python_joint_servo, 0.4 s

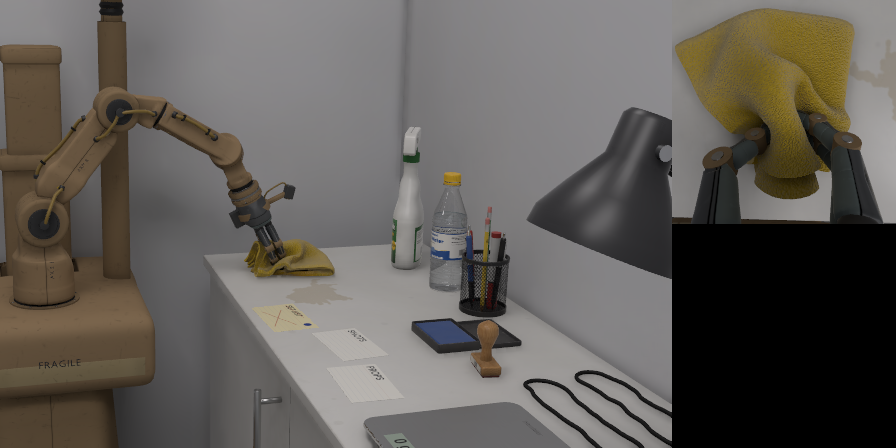R joints -92 28 93 -10 40 79, 40 429 881, -2 43 -90, 100 5 0, 12, tips 0 -13 120, 10 12 123, -10 16 121. Torso joints 339. Camera 1856 -67 1414, -92 31 -24, 32 95 3
arm.servo_j([-1.612, 0.483, 1.617, -0.169, 0.695, 1.375])
arm.gripper.move(0.012)
arm.move_thumb(0.000, -0.013, 0.120)
arm.move_index(0.010, 0.012, 0.123)
arm.move_middle(-0.010, 0.016, 0.121)
torso.move(0.339)

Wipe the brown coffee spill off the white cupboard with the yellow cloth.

arm.servo_j([-1.610, 0.488, 1.618, -0.164, 0.691, 1.376])
arm.gripper.move(0.080)
arm.move_thumb(0.000, -0.051, 0.120)
arm.move_index(0.010, 0.048, 0.122)
arm.move_middle(-0.010, 0.048, 0.122)
